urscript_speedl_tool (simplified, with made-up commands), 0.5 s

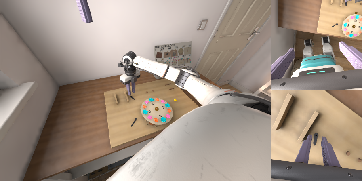R -32 475 469, 0 100 0, 74 0 68, 27. L -138 12 152, 0 100 0, 80 0 60, 128. Base. Camera 543, 0 70 72, 100 0 0

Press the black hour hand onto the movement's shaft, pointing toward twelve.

right: speedl(in_tool([0.002, -0.002, 0.064, 0.00, 0.00, 0.05]), a=5)
right: rq_move(201)
left: speedl(in_tool([0.000, 0.000, 0.000, 0.00, 0.00, 0.00]), a=5)
left: rq_move(0)
set_base([0.000, 0.000, 0.000])
